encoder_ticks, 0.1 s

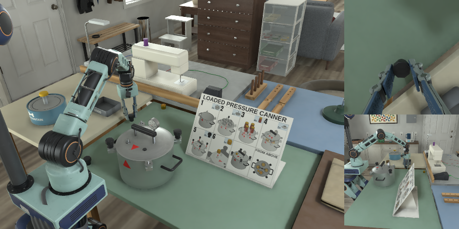R joints -9 53 22 73 -21 58 -27, 602 221 829, 0 0 -100, -87 50 -1, 34. Torso joints 299. Base. Camera -410 -775 1692, 69 49 -53, 56 -83 -4
1949,2650,2295,2874,1813,2709,1743,34,299,0,0,2048

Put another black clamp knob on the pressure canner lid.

2008,2589,2344,2943,1791,2722,1568,24,299,0,0,2048
